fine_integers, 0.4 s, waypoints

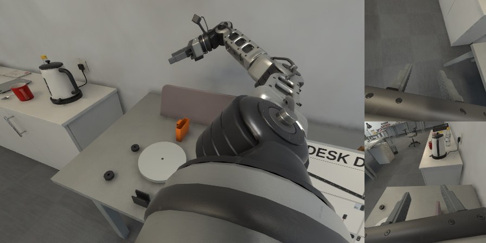R 347 -676 1064, 87 24 -43, 26 -97 0, 64. L 441 247 1065, 54 -20 -82, -34 -94 0, 55. Base. Head -68 38. Camera 73 -80 1250, 29 -73 -62, -93 -37 0
34653,-67575,106387,-25169,-3301,-15944,6393,44088,24653,106548,28566,-5020,9014,5546,0,0,0,-11928,6649

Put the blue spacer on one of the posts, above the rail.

34587,-67565,106421,-25163,-3301,-15959,6393,44028,24670,106575,28560,-5018,9033,5546,6138,-9,-68,-11911,6649
